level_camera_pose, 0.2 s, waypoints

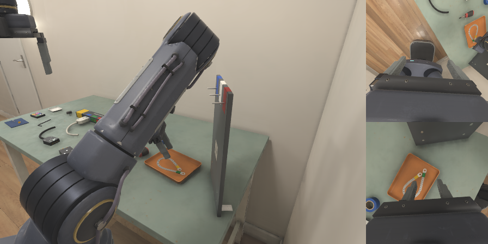R -58 395 618, 42 91 -3, -7 0 -100, 53. L -398 83 491, 0 100 0, 95 0 30, 110. Camera 1310, 0 41 91, 100 1 0
R486599405542591497493500400053 L400521373500600500595500530110

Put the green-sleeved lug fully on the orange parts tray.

R483592404542591497493500400057
